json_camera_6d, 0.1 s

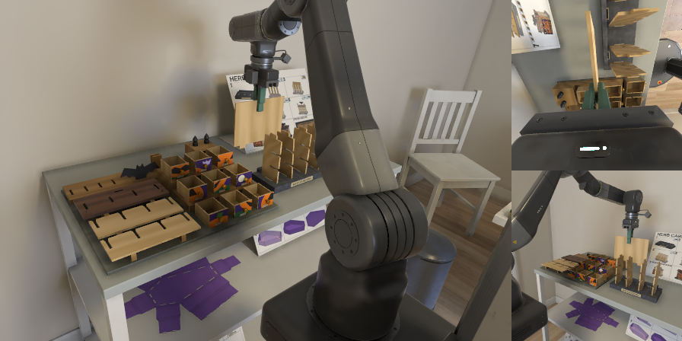R 9 -197 1085, -7 89 45, 62 39 -68, 4. Base. Camera 547, 7 -89 -45
{"arm": {"position": [0.009, -0.197, 1.085], "rotation": [0.782, -0.231, 0.579, 0.619, 0.392, -0.681], "gripper": 0.004}, "base": [0.000, 0.000, 0.000]}

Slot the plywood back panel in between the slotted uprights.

{"arm": {"position": [0.053, -0.182, 1.108], "rotation": [0.783, -0.234, 0.577, 0.619, 0.392, -0.681], "gripper": 0.000}, "base": [0.000, 0.000, 0.000]}
